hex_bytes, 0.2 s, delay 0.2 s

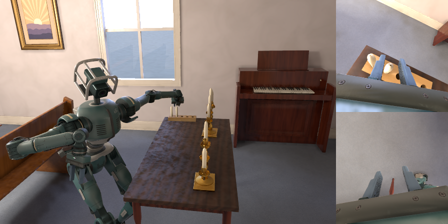R -446 698 1042, -16 95 -26, -87 -1 49, 47. L 57 784 2336, -6 71 70, 100 0 8, 31. Base. Camera 930, -1 34 94, 100 3 0

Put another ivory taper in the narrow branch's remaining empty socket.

8008008008008008009257778008887F780480AB73800800800
